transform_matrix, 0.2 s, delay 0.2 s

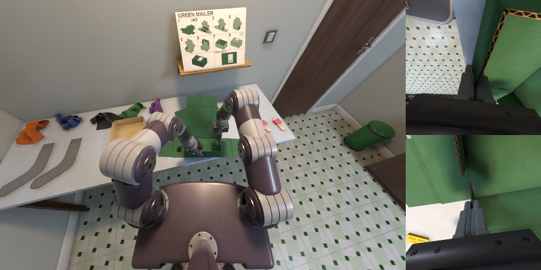R 520 -110 870, 7 0 -100, -1 100 0, 3. L 392 15 837, 0 -37 -93, 100 0 -1, 7. Base. Head 0 57. Camera 11 0 1652, 54 0 -84, 0 -100 0
right matrix: -0.997 -0.009 0.072 0.520 -0.009 1.000 0.002 -0.110 -0.072 0.002 -0.997 0.870; gripper: 0.003
left matrix: -0.006 1.000 -0.003 0.392 0.929 0.004 -0.371 0.015 -0.371 -0.005 -0.929 0.837; gripper: 0.007
base: 0.000 0.000 0.000
head: 0.001 0.996

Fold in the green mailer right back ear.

right matrix: -1.000 -0.018 0.006 0.481 -0.018 1.000 0.003 -0.110 -0.006 0.003 -1.000 0.847; gripper: 0.004
left matrix: -0.005 1.000 0.007 0.395 0.929 0.007 -0.369 0.014 -0.369 0.004 -0.929 0.837; gripper: 0.000
head: 0.004 0.996
